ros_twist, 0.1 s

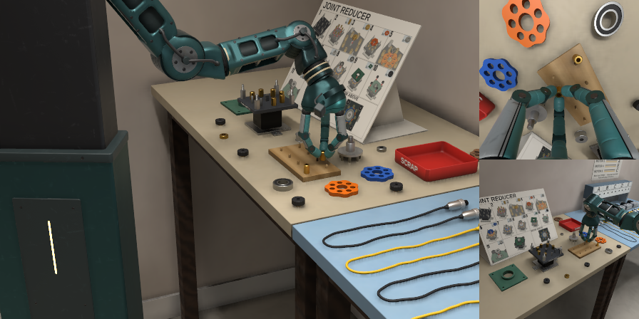R 259 -452 894, 0 0 -100, 58 81 0, 9, tips 0 -13 152, 11 6 152, -11 6 152. Base. Camera -1222 -441 1477, 92 11 -38, 10 -99 -3

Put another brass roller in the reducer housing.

twist: {linear: {x: 0.089, y: 0.065, z: 0.072}, angular: {x: -0.01, y: 0.00, z: 0.41}}
gripper: {position: 0.000}
thumb: {thumb_x: 0.000, thumb_y: 0.000, thumb_z: 0.000}
index: {index_x: 0.000, index_y: 0.000, index_z: 0.000}
middle: {middle_x: 0.000, middle_y: 0.000, middle_z: 0.000}
cmd_vel: {linear: {x: 0.000, y: 0.000}, angular: {z: 0.00}}
